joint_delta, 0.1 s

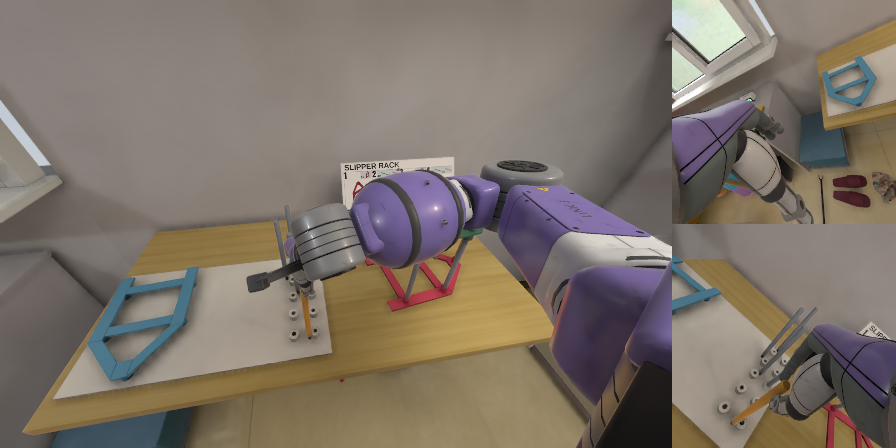R joints 95 55 -84 140 40 -96 94, 418 -159 222, 3 0 -100, 97 -22 3, 11, tips 15 28 124, 15 65 125, 6 44 74, -10 41 66. L joints -1 60 72 125 83 -105 7, 295 456 365, 0 0 -100, -100 0 0, 96, tips 15 12 123, 21 -106 124, 4 -106 125, -13 -107 122. Torso joints 470. Base. Head -34 38. Camera 139 -48 591, 65 -44 -62, -56 -83 0

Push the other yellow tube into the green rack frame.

R465497535500490488484501t500500500i500501500m500500500r500500500 L500500499500499500500500 B500500500
